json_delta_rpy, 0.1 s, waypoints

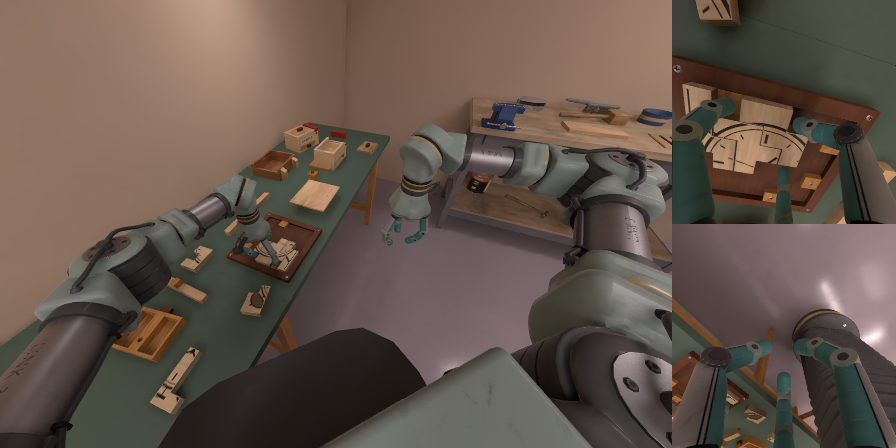R 405 -347 170, 0 0 -100, -93 37 0, 39, tips 0 -25 146, 20 11 147, -30 17 147. L 615 12 33, 0 1 -100, 2 100 1, 88, tips 0 20 145, 58 -34 146, -59 -35 145. Base. Camera 102 -34 605, 66 -28 -70, -39 -92 0

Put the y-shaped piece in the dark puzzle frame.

{"right": {"position": {"x": 0.2, "y": 0.1, "z": -0.2}, "rotation": {"roll": -0.1, "pitch": 0.0, "yaw": 0.0}, "index": {"index_x": -0.6, "index_y": 0.8, "index_z": 0.5}, "middle": {"middle_x": -0.1, "middle_y": 0.4, "middle_z": -0.1}}, "left": {"position": {"x": 0.9, "y": -1.1, "z": 0.9}, "rotation": {"roll": 0.4, "pitch": 0.2, "yaw": 0.0}, "grip": 0.59, "thumb": {"thumb_x": 0.0, "thumb_y": 0.3, "thumb_z": 0.8}, "index": {"index_x": -2.1, "index_y": 1.8, "index_z": 0.8}, "middle": {"middle_x": 1.9, "middle_y": 2.0, "middle_z": 0.9}}, "base": {"forward": 0.1, "left": 0.3, "turn_left": -0.1}}
